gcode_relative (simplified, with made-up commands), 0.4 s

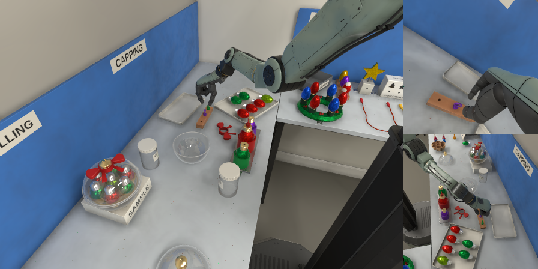R 508 -503 94, 0 0 -100, 97 -25 0, 10, tips 19 36 149, 21 77 150, 8 53 89, -13 49 79. Base. Camera 275 452 713, 20 -74 -64, -97 -25 -1

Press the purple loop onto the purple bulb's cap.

G91 G1 X0.1 Y0.8 Z-6.7 A0.0 B0.0 C0.0 S10.3
